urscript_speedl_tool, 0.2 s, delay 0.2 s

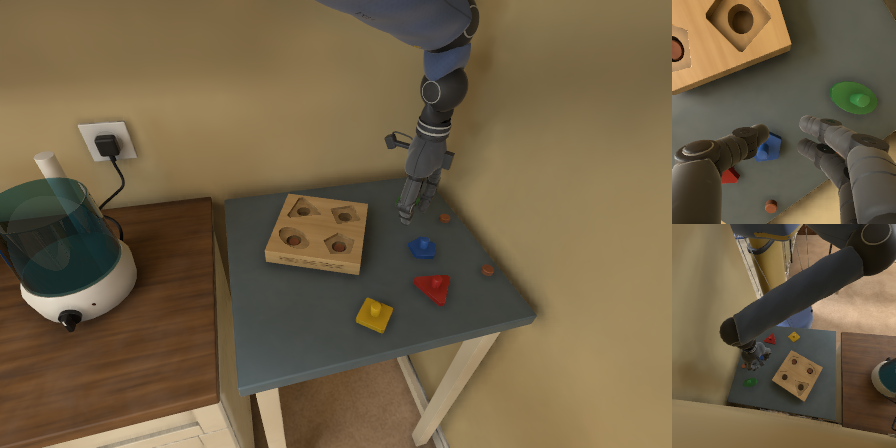R 189 478 592, -1 100 0, 52 0 85, 35, tips 0 -29 177, 15 28 178, -15 28 178. Base. Camera 551, 3 67 74, 100 -5 0

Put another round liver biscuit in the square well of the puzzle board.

speedl(in_tool([-0.116, 0.135, 0.049, 0.02, 0.00, -0.67]), a=5)
rq_move(197)
set_thumb([0.000, 0.000, 0.000])
set_index([0.000, 0.000, 0.000])
set_middle([0.000, 0.000, 0.000])
set_base([0.000, 0.000, 0.00])
